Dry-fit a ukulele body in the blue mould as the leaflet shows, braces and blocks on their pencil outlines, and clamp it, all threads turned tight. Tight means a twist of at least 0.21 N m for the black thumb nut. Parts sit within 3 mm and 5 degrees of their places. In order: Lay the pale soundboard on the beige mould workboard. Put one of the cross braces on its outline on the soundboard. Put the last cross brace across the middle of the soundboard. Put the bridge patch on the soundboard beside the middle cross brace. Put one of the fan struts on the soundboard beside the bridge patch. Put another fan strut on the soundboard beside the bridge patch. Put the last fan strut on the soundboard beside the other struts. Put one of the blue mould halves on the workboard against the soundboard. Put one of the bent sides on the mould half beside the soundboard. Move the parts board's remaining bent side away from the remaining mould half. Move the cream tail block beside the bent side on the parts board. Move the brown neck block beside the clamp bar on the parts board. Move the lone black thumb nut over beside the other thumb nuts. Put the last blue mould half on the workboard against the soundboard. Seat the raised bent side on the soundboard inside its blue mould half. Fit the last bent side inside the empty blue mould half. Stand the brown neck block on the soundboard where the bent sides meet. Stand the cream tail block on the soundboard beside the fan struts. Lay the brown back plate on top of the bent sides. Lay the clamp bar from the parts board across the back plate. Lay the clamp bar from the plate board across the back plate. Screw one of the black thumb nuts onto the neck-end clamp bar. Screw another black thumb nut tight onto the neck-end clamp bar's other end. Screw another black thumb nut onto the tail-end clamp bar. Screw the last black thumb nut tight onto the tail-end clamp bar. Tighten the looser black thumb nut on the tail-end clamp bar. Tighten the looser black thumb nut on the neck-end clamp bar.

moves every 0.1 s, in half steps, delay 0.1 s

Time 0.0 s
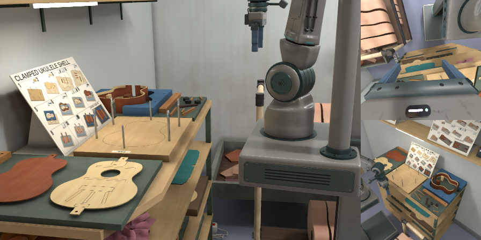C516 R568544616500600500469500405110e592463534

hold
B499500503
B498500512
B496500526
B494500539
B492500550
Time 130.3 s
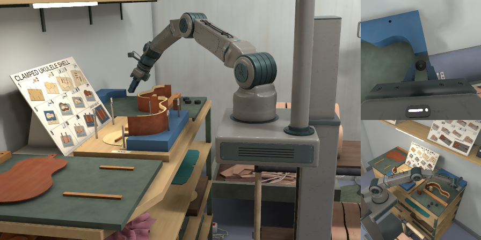C516 R439601734450585518531499595026e514517657

R564452442e556402470
R566454441
R568454442498500499500
R566454441
R567458440498502499500
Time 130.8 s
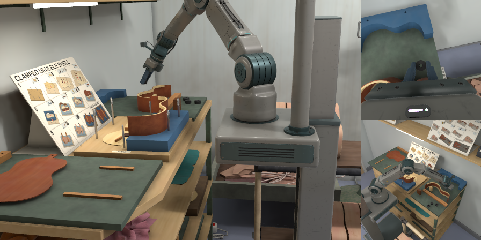C516 R457588719450585518532499595026e530492646

R570474439
R571494437
R570516439
R569532441500500500500
R569540441e564486498
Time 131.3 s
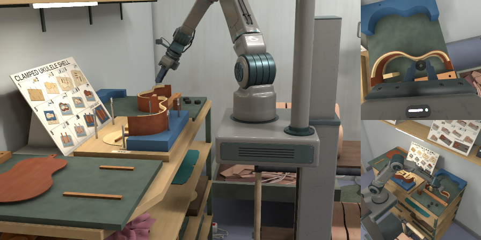C516 R474587703450585518533499594026e541481638

R569542441
R569540441
R566542441498502499500
R558544448
R547546458
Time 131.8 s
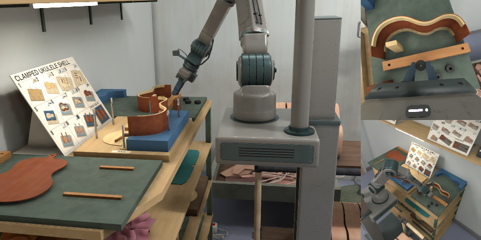C516 R494600685451585519534499594026e563480639

R529540473
R513532489499500502500
R502518497
R500506500
hold
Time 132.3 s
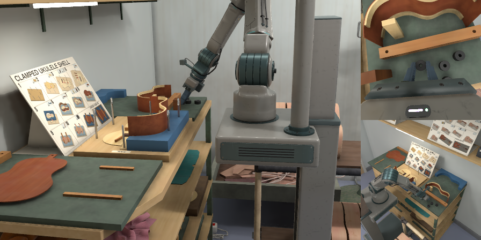C516 R498607682450585518534499594026e572486645

hold
R500504500
R500508500
R500510500
R500510500
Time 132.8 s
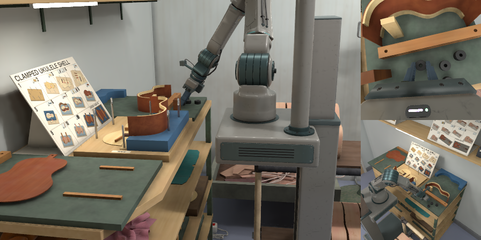C516 R498608682450585519534499594026e573487647

R501510498
R503508499
R500504500
hold
hold
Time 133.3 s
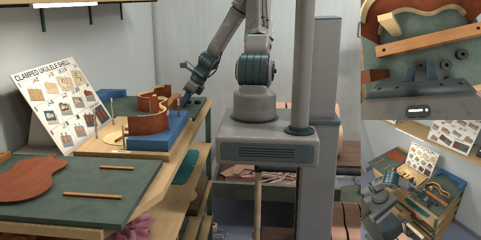C516 R498610682450585519534499594026e573489648

hold
R500500500500500500511
hold
hold
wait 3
R500480500
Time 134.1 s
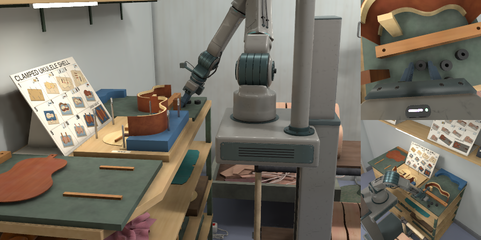C516 R498610682450585519534499594037e573489648

R495458501503498499500
R471446502506488497500
R445442503510478494500
R425442505514472492500
R417442507517468491519
